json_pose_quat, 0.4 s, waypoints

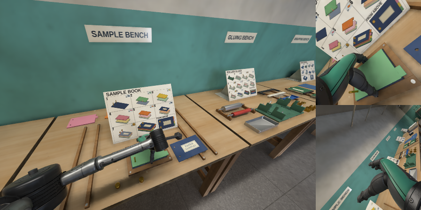R 202 -319 1459, 90 44 8, 41 -89 20, 96, tips 15 -12 123, 21 106 124, 4 106 125, -13 107 122, -28 104 102. L 484 1 844, -4 13 -99, -96 -29 0, 96, tips 12 11 123, 21 -104 124, 4 -105 125, -12 -114 117, -28 -111 98. Base. Camera 139 -9 1338, 85 -9 -53, -10 -100 1
{"right": {"position": [0.202, -0.319, 1.459], "rotation": [0.093, -0.643, -0.217, -0.729], "gripper": 0.096, "thumb": [0.015, -0.012, 0.123], "index": [0.021, 0.106, 0.124], "middle": [0.004, 0.106, 0.125], "ring": [-0.013, 0.107, 0.122], "little": [-0.028, 0.104, 0.102]}, "left": {"position": [0.484, 0.001, 0.844], "rotation": [0.040, -0.800, 0.596, 0.058], "gripper": 0.096, "thumb": [0.012, 0.011, 0.123], "index": [0.021, -0.104, 0.124], "middle": [0.004, -0.105, 0.125], "ring": [-0.012, -0.114, 0.117], "little": [-0.028, -0.111, 0.098]}, "base": [0.000, 0.000, 0.000]}

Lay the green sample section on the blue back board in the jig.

{"left": {"position": [0.484, 0.001, 0.843], "rotation": [0.040, -0.800, 0.596, 0.061], "thumb": [0.012, 0.012, 0.122], "index": [0.021, -0.105, 0.124], "middle": [0.004, -0.106, 0.125], "ring": [-0.012, -0.115, 0.116], "little": [-0.028, -0.112, 0.097]}}
